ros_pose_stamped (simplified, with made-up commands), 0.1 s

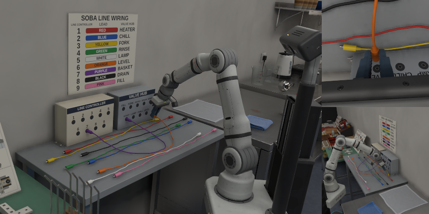R 417 -466 58, 31 -27 -91, 65 76 0, 12. Base. Camera 436 1271 681, -3 -95 -32, -100 0 9
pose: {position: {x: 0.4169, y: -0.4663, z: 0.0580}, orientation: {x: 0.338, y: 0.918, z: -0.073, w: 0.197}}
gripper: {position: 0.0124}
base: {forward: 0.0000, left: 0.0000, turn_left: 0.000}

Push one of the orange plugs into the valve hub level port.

pose: {position: {x: 0.4262, y: -0.4737, z: 0.0587}, orientation: {x: 0.337, y: 0.916, z: -0.076, w: 0.205}}
gripper: {position: 0.0000}
base: {forward: 0.0000, left: -0.0001, turn_left: 0.001}
